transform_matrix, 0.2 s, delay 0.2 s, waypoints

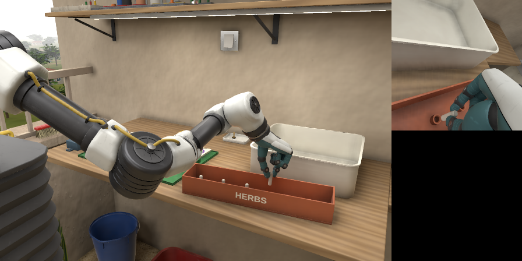R 449 -622 93, 0 1 -100, 68 -73 -1, 0, tips 15 35 124, 16 56 125, 7 45 63, -10 42 56, -22 41 51. Base. Camera -349 -776 479, 85 41 -31, 43 -90 -1
matrix: 0.729 0.685 -0.004 0.449 0.685 -0.729 0.008 -0.622 0.003 -0.009 -1.000 0.093; gripper: 0.000; thumb: 0.015 0.035 0.124; index: 0.016 0.056 0.125; middle: 0.007 0.045 0.063; ring: -0.010 0.042 0.056; little: -0.022 0.041 0.051
base: 0.000 0.000 0.000

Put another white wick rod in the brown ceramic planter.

matrix: 0.736 0.677 -0.007 0.449 0.677 -0.736 0.003 -0.627 -0.003 -0.007 -1.000 0.072; thumb: 0.016 0.043 0.122; index: 0.017 0.047 0.122; ring: -0.010 0.041 0.057; little: -0.022 0.042 0.051
